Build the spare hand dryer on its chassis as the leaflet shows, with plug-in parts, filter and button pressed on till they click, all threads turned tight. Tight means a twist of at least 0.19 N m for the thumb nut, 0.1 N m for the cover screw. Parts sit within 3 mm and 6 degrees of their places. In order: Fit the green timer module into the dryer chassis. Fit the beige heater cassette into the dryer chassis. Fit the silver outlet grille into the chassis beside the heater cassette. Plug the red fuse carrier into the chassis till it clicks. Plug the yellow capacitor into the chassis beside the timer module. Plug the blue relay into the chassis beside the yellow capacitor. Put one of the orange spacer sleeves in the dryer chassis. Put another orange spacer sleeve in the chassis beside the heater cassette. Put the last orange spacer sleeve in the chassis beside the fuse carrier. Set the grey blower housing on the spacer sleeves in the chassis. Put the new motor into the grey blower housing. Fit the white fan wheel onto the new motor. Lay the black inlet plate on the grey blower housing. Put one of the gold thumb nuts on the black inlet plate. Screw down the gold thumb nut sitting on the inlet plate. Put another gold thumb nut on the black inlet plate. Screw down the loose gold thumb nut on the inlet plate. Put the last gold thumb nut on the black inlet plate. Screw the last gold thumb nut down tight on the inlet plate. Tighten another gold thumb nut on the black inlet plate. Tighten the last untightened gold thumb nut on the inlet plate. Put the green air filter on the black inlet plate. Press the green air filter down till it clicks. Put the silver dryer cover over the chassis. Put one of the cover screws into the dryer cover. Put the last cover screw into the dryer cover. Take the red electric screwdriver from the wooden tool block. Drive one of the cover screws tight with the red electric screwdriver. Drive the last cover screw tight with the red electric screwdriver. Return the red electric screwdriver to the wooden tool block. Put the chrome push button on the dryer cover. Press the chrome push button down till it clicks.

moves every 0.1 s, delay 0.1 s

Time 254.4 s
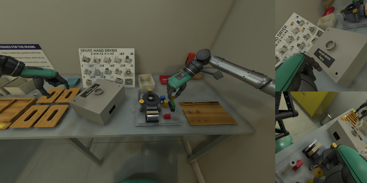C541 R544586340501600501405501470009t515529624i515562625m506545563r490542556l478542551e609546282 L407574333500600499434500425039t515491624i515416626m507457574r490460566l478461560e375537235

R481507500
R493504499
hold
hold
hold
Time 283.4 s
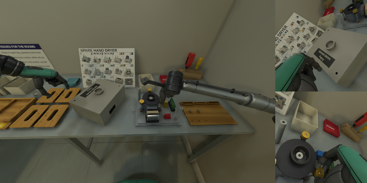C541 R537594341502600500530500595016t513530624i524560625m504562625r490543556l478541551e608549283 L407574333501600499434500425039t515491624i515416626m507457574r490460566l478461560e375537235

Rt500499500i500502500m500502500
Rt500499500i500502500m500502500
R500499500t501495500i499505500m500505500r500499501l500499501
R499489500500496500500t502490500i500512500m501510500r500499502l500499504
R496479500500491500500i499512500m501509500r500498506l500499503
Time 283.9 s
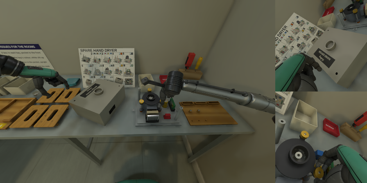C541 R537593341502600500530500595025t513525624i524565625m505566625r490542556l478541552e608548283 L407574333500600499434500425039t515491624i515416626m507457574r490460566l478461560e375537235

R492474499500479500500t501495500i500507500m501506500r500499504l501499506
R487475498500466500500r500497504e511486490
R484481499500457500500t500501500m501501500r500498503l501499504
R483489499500454501500r500499503l500500502
R482495499500453501500l500500501
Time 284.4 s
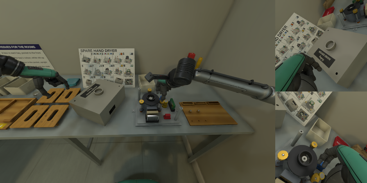C541 R531582340503600500476501597041t514519624i524575625m506574625r490539563l479539559e613544279 L407574333500600499434500425039t515491624i515416626m507457574r490460566l478461560e375537236

R482498499500452501500
R482500500500452501500r500501501
R482503500500452501500r500501501
R482505500499452501500r500501501
R483506500499452501500e476507522
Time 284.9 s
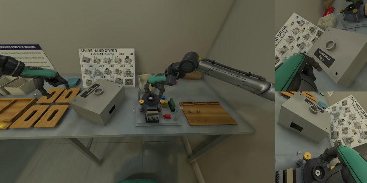C541 R522582340503600501414502551040t515520624i524575625m506574625r490540565l479539559e610546281 L407574333500600499434500425039t515491624i515416626m507457574r490460566l478461560e375537236

R482507499500452501500
R482508499500453501500
R483508499500454501500
R484509499500456501500
R487508499500465500500
